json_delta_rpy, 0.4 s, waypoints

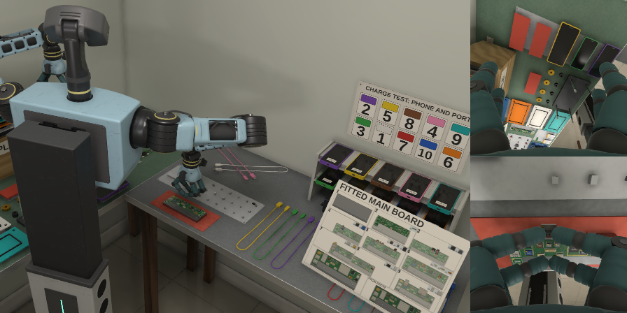R 353 -216 885, -8 2 -100, -35 -94 0, 5, tips 19 -10 110, 19 11 110, -19 8 109, -19 -8 109. L 418 320 1177, 0 0 -100, 0 -100 0, 112, tips 19 66 131, 19 -66 131, -19 -66 131, -19 66 131. Base. Camera -1015 -670 1982, 83 18 -53, 25 -96 7

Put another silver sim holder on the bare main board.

{"right": {"position": {"x": -48.4, "y": 68.5, "z": -1.3}, "rotation": {"roll": 0.3, "pitch": 0.3, "yaw": 0.0}, "grip": 0.02, "thumb": {"thumb_x": 0.0, "thumb_y": 1.0, "thumb_z": -0.3}, "index": {"index_x": 0.0, "index_y": -1.7, "index_z": -1.3}, "middle": {"middle_x": 0.0, "middle_y": -0.1, "middle_z": -0.2}, "ring": {"ring_x": 0.0, "ring_y": -0.3, "ring_z": -0.3}}, "left": {"position": {"x": 0.0, "y": 0.4, "z": -0.1}}, "base": {"forward": 0.0, "left": 0.1, "turn_left": 0.0}}
